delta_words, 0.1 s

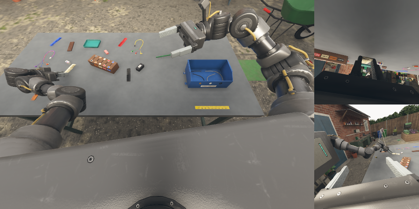R 40 251 380, -93 10 -34, -34 -2 94, 110. L -611 524 485, 22 65 72, -96 0 29, 26. Base. Camera 1423, 0 90 44, 100 0 0

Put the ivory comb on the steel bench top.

R right 0 L down 11 away 1 tipnear 2 close 26 B500500500
